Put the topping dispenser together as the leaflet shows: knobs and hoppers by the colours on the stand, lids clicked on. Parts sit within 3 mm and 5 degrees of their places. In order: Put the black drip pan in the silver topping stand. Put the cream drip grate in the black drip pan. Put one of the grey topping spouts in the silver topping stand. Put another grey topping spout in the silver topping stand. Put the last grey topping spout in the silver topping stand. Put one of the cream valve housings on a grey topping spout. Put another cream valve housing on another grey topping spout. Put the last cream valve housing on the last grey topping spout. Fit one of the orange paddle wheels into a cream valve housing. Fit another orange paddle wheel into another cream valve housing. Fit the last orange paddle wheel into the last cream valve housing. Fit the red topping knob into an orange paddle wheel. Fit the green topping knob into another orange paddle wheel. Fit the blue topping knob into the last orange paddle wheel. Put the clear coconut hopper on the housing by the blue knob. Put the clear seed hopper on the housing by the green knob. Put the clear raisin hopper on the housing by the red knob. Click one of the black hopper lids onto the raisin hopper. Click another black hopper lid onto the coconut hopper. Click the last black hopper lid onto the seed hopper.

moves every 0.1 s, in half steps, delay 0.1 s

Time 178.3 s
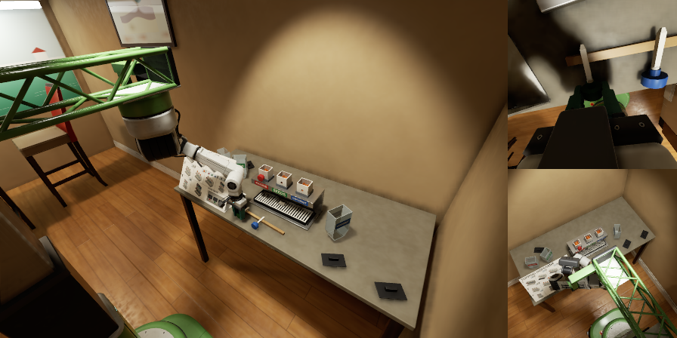C534 R465715464500600500575500434035e398613488

R564416447e558490518
R569414444500496500500e572492517
R570414447e577492514
R574414456500498500500e582492511
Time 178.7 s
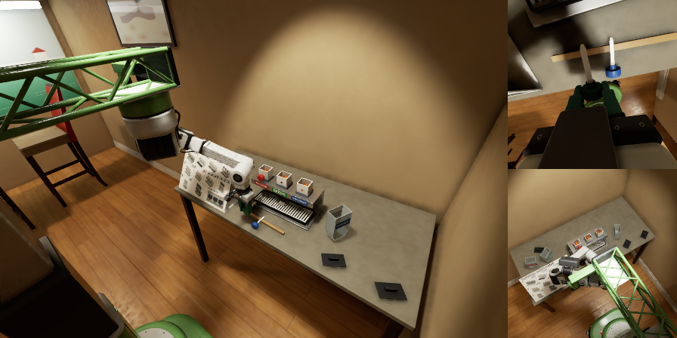C534 R478695453500600500577500436035e412610492

R582420474500498500500e584488509
R592430503500496500500e583482507
R591448532e568476506
R580470552500496500500e548478505
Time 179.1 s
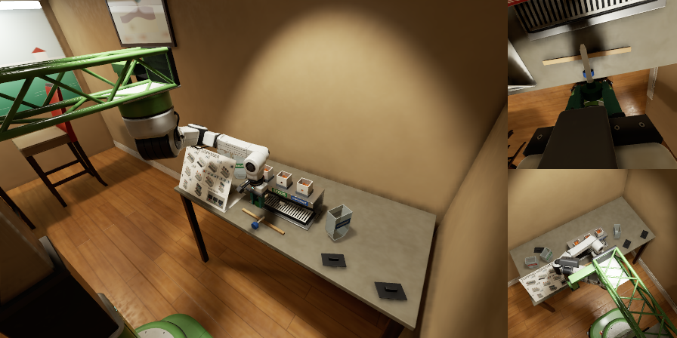C534 R496679450499600500578501437035e429606494

R559486553e530486503
R539494544e516492502
R522498528500500498500e506496501
Re502498500
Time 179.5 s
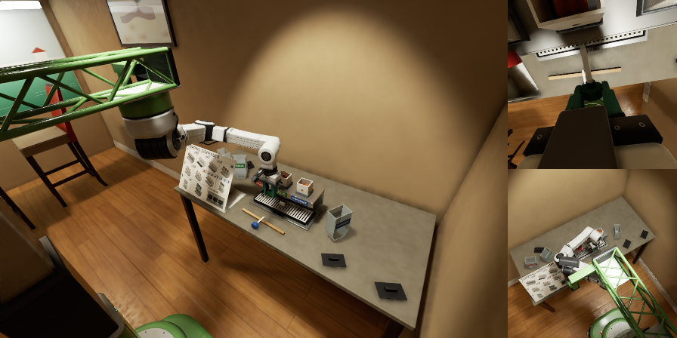C534 R507677459499600500579501438035e434604494

hold
hold
hold
hold
